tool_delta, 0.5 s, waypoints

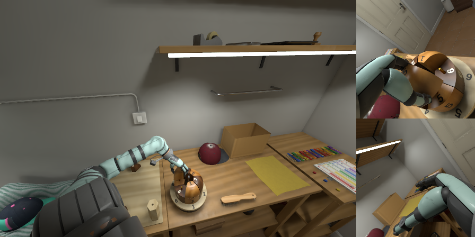R 420 464 -69, -25 2 97, 97 -6 25, 81, tips 13 -10 103, 18 89 104, 3 90 105. L -2 567 421, 11 99 -3, -95 11 29, 50, tips 13 -8 105, 17 -70 105, 3 -71 105. Base. Head 46 28. Camera 1539, -1 48 88, 100 1 0

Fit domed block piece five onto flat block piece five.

R500500500t500500500i500500500 L500499519500500500486t501477496i500514498m500508499 B500500500 E500500
